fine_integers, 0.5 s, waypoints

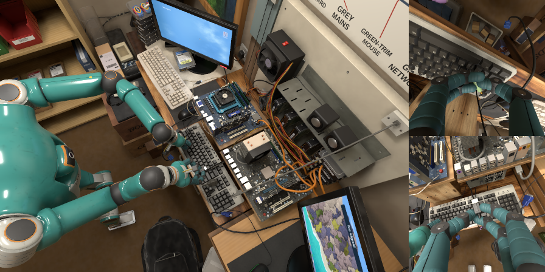R 601 -185 970, 64 9 -76, -4 -99 -15, 0, tips 0 -10 145, 12 13 146, -12 0 144. L 594 11 813, 34 10 -93, -53 84 -10, 0, tips 0 8 130, 12 4 128, -12 -7 131. Base. Camera 531 -395 1776, 16 38 -91, 94 -34 2
60081,-18502,96998,-28280,1283,-10238,0,0,-999,14480,1152,1284,14590,-1151,2,14429,59412,1051,81300,-7927,26606,11,0,0,825,12950,1152,367,12830,-1152,-721,13124,0,0,0

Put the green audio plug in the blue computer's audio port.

60072,-18513,96990,-28282,1283,-10239,0,0,866,13527,1152,-234,13976,-1151,-922,13950,61729,-1396,86306,-5086,27957,-64,0,0,-314,12195,1151,824,12485,-1151,510,12475,3,2,0
